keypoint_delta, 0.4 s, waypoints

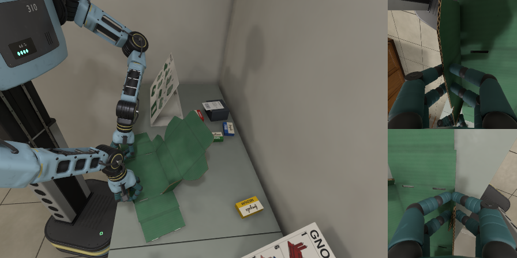R -180 669 383, 15 99 6, -88 16 -45, 0, tips 18 -8 127, 19 6 127, -19 10 128, -19 -9 128. L -261 668 554, -16 94 -30, 92 26 31, 0, tips 19 3 123, 19 -9 128, -19 -9 127, -19 3 124. Base. Camera 1524, 5 66 75, 100 -8 0

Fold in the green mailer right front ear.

R500498503504499504496501500t500496503i500506503m500501501r500498501 L501499499499500497499499497t500489494i500530478m500530475r500479487 B500500500
